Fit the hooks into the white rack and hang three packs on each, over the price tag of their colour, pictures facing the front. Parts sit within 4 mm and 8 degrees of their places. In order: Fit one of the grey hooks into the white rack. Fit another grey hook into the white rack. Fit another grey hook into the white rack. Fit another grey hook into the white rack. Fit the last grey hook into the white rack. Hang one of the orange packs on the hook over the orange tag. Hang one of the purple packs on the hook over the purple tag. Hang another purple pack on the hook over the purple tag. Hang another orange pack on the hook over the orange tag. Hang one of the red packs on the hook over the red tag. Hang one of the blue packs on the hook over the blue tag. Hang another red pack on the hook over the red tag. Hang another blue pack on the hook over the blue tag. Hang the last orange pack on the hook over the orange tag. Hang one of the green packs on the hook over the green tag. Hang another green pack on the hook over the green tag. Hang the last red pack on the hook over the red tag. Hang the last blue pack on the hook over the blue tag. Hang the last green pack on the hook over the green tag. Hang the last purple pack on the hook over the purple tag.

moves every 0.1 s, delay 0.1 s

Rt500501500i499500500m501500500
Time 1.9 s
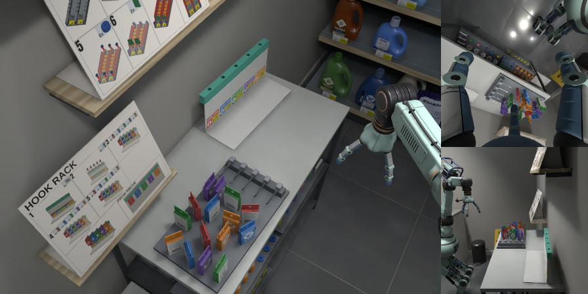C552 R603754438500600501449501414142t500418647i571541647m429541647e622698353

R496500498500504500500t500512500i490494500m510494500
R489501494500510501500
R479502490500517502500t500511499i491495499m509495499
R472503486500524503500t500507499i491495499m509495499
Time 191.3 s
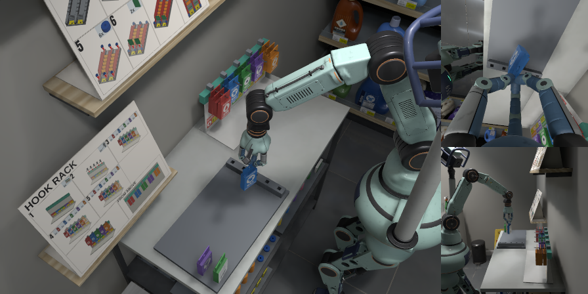C552 R523783466499600498435501576000t500493645i505505644m495505644e599678463

R502494562500495500500
R503494563501495500500
R503493562501496500500
R502493562500496501500
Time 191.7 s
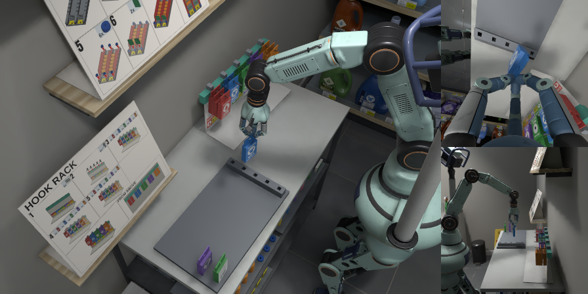C552 R524780493499600498430501572000t500493645i505505644m495505644e599679472

R502494563500495501500
R502494563500495500500
R502493563501496500500
R501494562501496500500
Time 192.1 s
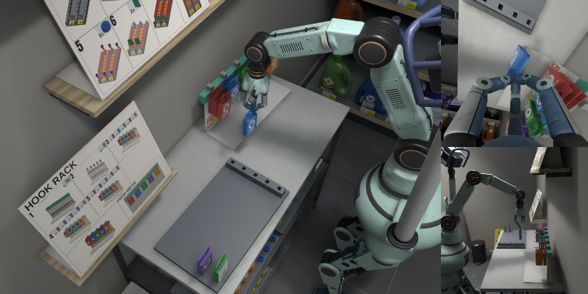C552 R526777521499600496425501566000t500493645i505505644m495505644e597684484

R499496557500496500500
R496499550500497500500
R491503536501498500500
R488507521
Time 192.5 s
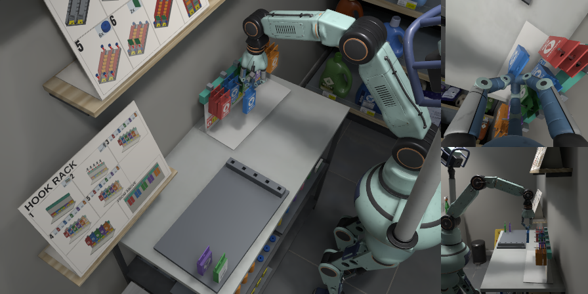C552 R525776545499600496422502563000t500493645i505505644m495505644e591694496

R491505508
R497502502
R500500500
hold
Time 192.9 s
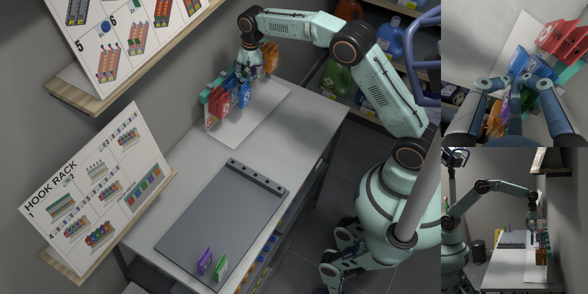C552 R522778548499600497422501562000t500493645i505505644m495505644e589697497

R499501500
R498504502501501501500
R496507504502502502500
R494505505
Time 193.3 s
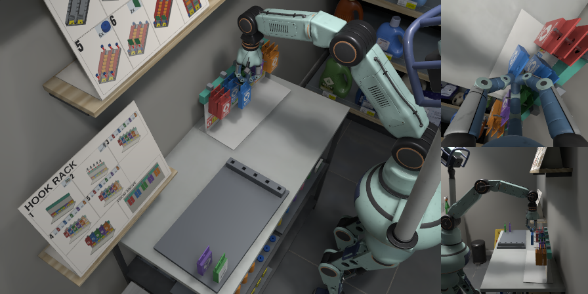C552 R521779549498600498422500563000t500493645i505505644m495505644e589697497

R493502505
R492501506
R491502507
R491503508
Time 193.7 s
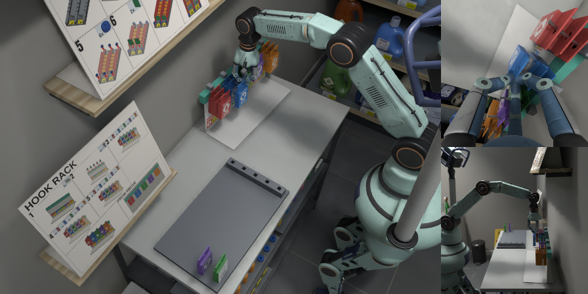C552 R518780551497600499423499564000t500493645i505505644m495505644e586701500

R492503508
R496501505
hold
hold
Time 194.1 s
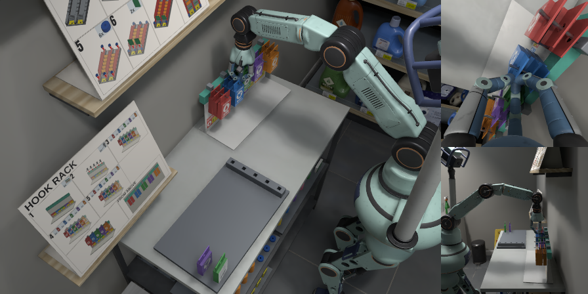C552 R516781554497600498423499564000t500493645i505505644m495505644e584704501

R500500500
Rt500523484i474483476m526483476
Rt500508496i490494494m510493494
Rt500499500i501500500m499500500
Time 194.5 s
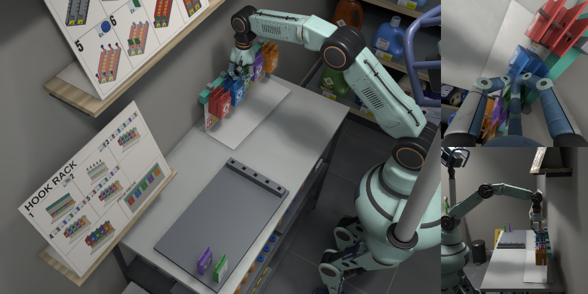C552 R516781554497600499423499564000t500492645i505505644m495505644e585704501

Rt500497500i502501500m498501500
hold
hold
R500498500
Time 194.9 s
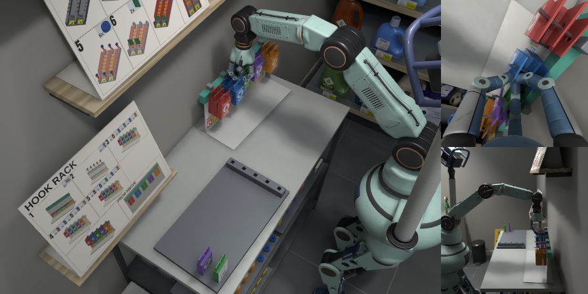C552 R516781554497600499423499564005t500489646i508506645m493507645e585704501

R500487500
R499477496500498500500t500497499i503502500m496502500
R498479479500489500500t500495500i505502501m494502501
R495487460500478500500t500495501i506502502
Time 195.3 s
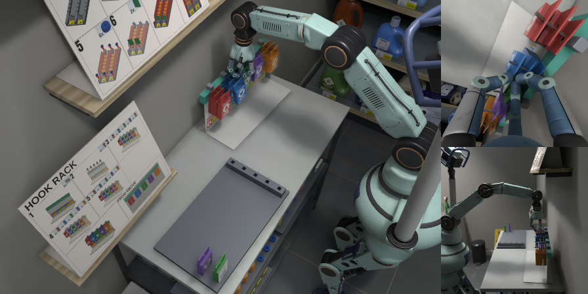C552 R515775553497600499421498561007t500487645i509507645m491507645e586701499

R494496445500470499500m495501501
R493504439500467499500t500498501i503501501
R493507437500466500500m498500501
R493507437500465500500
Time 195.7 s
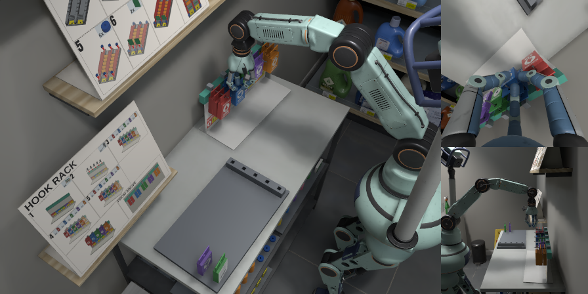C552 R512774529499600498402499520017t500483646i514509646m486509646e587692486

R493507437500465500500i501500500
R492507437500465500500
R493506436500465500500
R493507436499465500500
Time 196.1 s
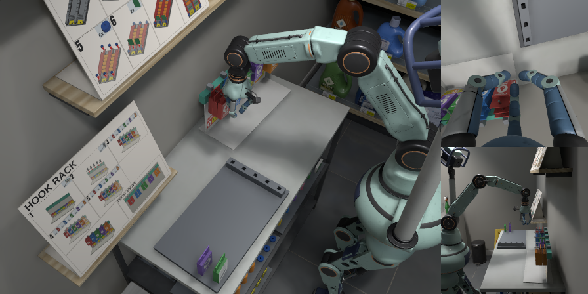C552 R509777501499600499405499467019t500483647i515509646m485509647e588687474

R493507437499466500500
R493507437500466500500
R492507437500465500500
R492507436500465500500
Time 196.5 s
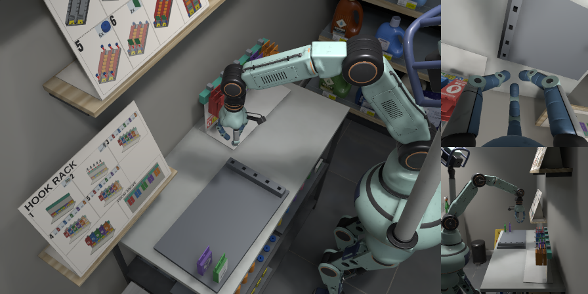C552 R506780473500600499435500424019t500483647i515509646m485509647e586687463

R493507437499466500500
R493507437499466500500
R493507437500465500500
R493507437500465501500
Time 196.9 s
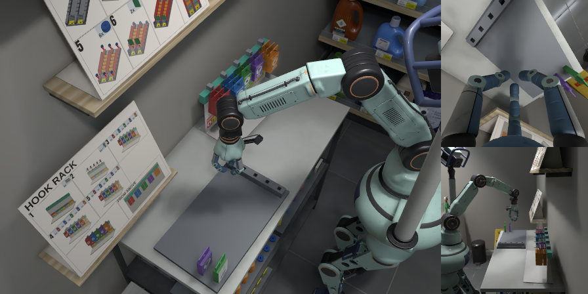C552 R502783446501600500482500402019t500483647i515509646m485509647e582690452

R493508437499466501500
R493507437499466500500
R492507436499465500500
R492507437499465501500
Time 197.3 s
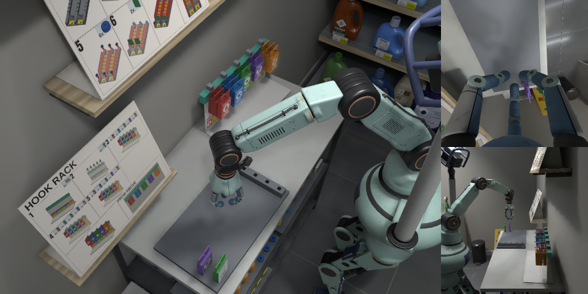C552 R499786418501600501534500406019t500483647i515509646m485509647e577697439

R493508437499466501500
R493509439499466501500
R493513444499469501500
R495518454499475500500
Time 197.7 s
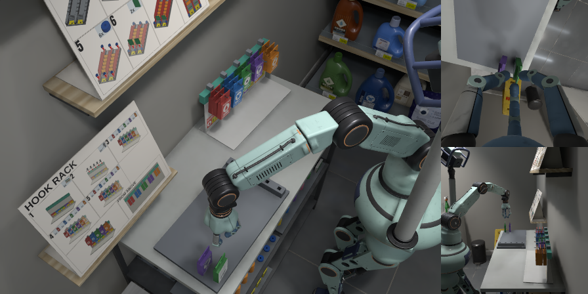C552 R495790391500600500576500435019t500483647i515509646m485509647e571710424

R497522473499485500500
R498522492
R500514500
R500504501500500501500
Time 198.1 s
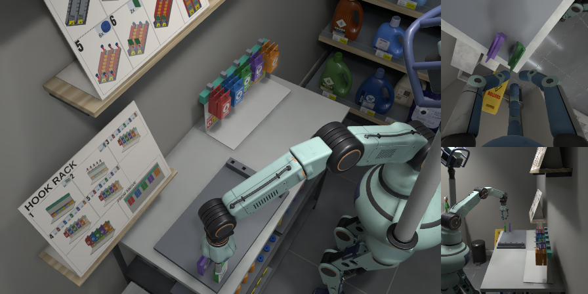C552 R494799381500600500587500451019t500483647i515509646m485509647e569717420

R500500500
hold
hold
R499507500
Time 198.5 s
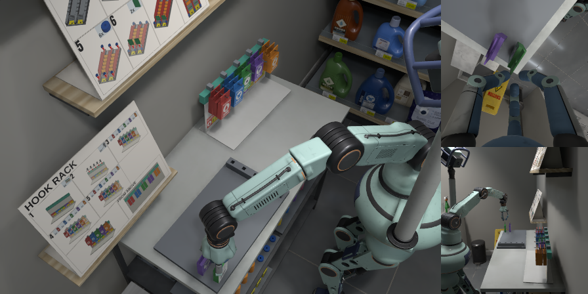C552 R494799381500600500587500451019t500483647i515509646m485509647e569716420

R498514500
R499517501
R500515501t500505500i496498500m504498500
R500508500
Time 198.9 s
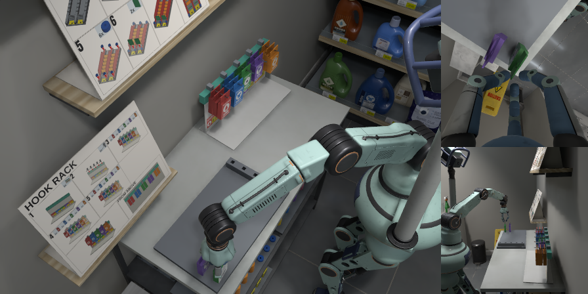C552 R494805381500600500587500451019t500483647i515509646m485509647e568719420

Rt500505500i496497500m505497500
Rt500505500i496497500m505497500
R500500500t500505500i496497500m505497500
Rt500501500i496497500m505497500
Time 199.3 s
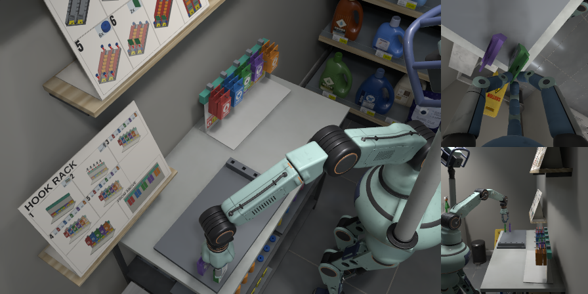C552 R494806381500600500587500451007t500489647i510506647m490506647e568719419

Rt500499499i495497499m500499499
Ri494497499
Rt500509496i492495495m509494494
Rt500522488i478487482m525485482
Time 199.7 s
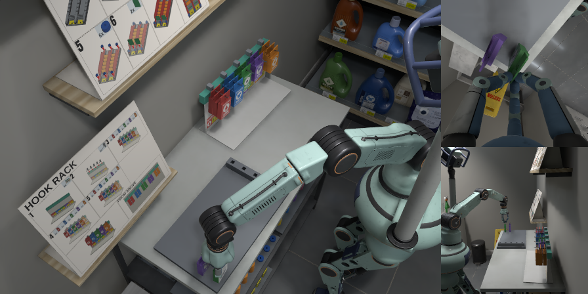C552 R494806381500600500587500451004t500487647i506504647m491505647e568719419

Rt500532478i468480466m536479466
Rt500533476i465479462m537478462
R500498500
R500487500
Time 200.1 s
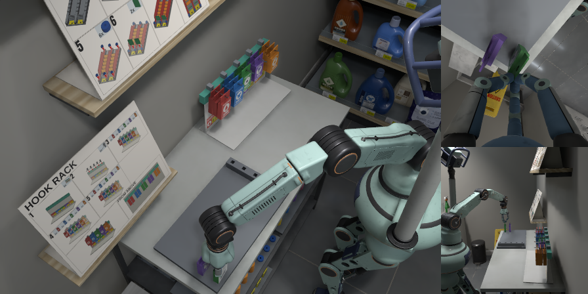C552 R494806381500600500587500451000t500491646i505504645m495504645e568719419

R500474502500501500500
R503462510500505500500
R506456521500511499500
R510468539500520499500
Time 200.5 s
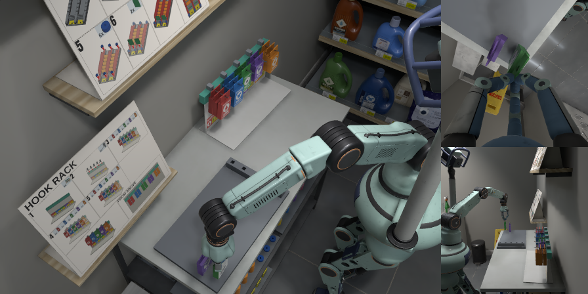C552 R494794384499600500584501446000t500492646i505504645m495504645e571710423

R513485555500528499500
R515493562501533499500
R516494562501533499500
R516495563501533499500
